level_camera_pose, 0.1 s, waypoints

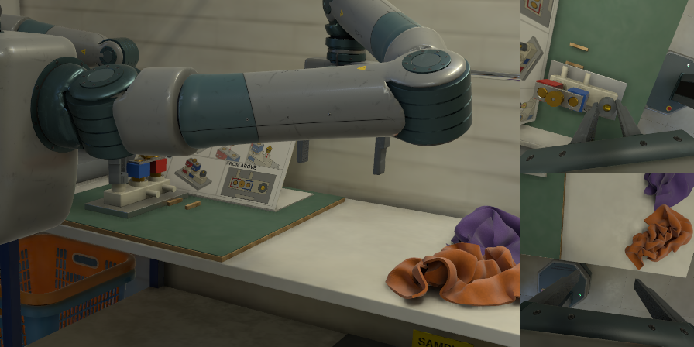R 143 275 1298, 0 100 0, 86 0 -51, 128. L -292 406 1677, 0 100 0, -8 0 -100, 39. Base. Camera 495, 1 23 97, 100 -4 0
R536569574500600500586500449128 L427602669500600500492500400039 B500500500

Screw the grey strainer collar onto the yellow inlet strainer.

L427601669500600500493500400029
